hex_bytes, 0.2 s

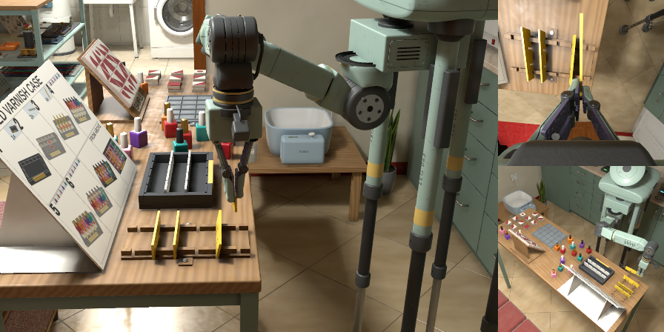R -22 436 910, 0 100 0, 99 0 17, 3. Base. Camera 562, 0 40 92, 100 -1 0

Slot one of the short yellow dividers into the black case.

90E7D97E680B7EF645FFF800800800
